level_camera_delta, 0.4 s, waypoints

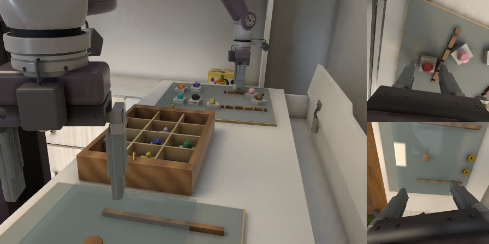R -116 189 300, 0 100 0, 100 0 6, 94. L 211 317 1212, -1 100 0, -2 0 -100, 52. Base. Camera 361, 1 37 93, 100 -2 0

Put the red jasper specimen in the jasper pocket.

R500500500500498500500 L501512500500501499455 B500500500
